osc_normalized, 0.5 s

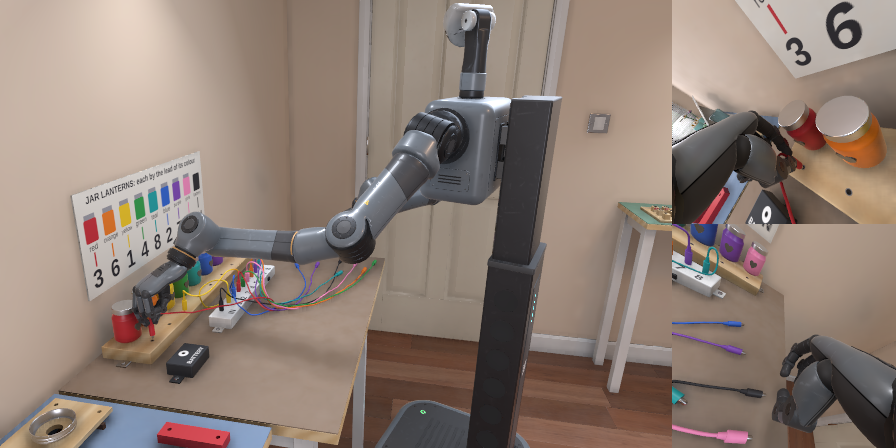R 447 -44 59, 0 0 -100, 100 -5 0, 7, tips 17 30 108, 25 63 109, 6 44 75, -13 40 67. L 534 650 81, -3 10 -99, -28 -96 -9, 0, tips 24 -43 121, 25 -61 123, 6 -35 75, -12 -33 68. Base. Camera -283 1255 617, 48 -82 -31, -86 -50 1

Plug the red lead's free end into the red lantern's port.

[0.000, 0.000, 0.000, 0.000, 0.000, 0.000, 0.85, 0.000, 0.000, 0.000, 0.000, 0.000, 0.000, 0.000, 0.000, 0.000, 0.000, 0.000, 0.000, -0.010, 0.015, -0.057, 0.000, 0.000, 0.000, 1.00, 0.000, 0.000, 0.000, 0.000, 0.000, 0.000, 0.000, 0.000, 0.000, 0.000, 0.000, 0.000, 0.000, 0.000, 0.000]
